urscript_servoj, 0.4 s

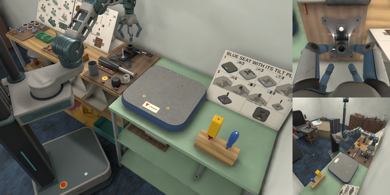R joints -16 -11 50 58 0 73 -43, 669 279 166, -1 0 -100, 34 94 0, 75, tips 0 -47 158, 47 0 158, 0 47 158, -47 0 158. Torso joints 585. Base. Camera 92 -903 921, 36 59 -72, 87 -50 2
servoj([-0.2816, -0.1953, 0.8663, 1.0105, -0.0020, 1.2703, -0.7448])
rq_move(135)
set_thumb([0.000, -0.047, 0.158])
set_index([0.047, 0.000, 0.158])
set_middle([0.000, 0.047, 0.158])
set_ring([-0.047, 0.000, 0.158])
set_torso([0.585])
set_base([0.000, 0.000, 0.0000])

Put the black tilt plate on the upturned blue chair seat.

servoj([-0.2766, -0.2024, 0.8989, 1.0366, -0.0017, 1.2105, -0.7522])
rq_move(152)
set_thumb([0.000, -0.041, 0.158])
set_index([0.041, 0.000, 0.158])
set_middle([0.000, 0.042, 0.158])
set_ring([-0.041, 0.000, 0.158])
set_base([0.000, 0.000, 0.0006])
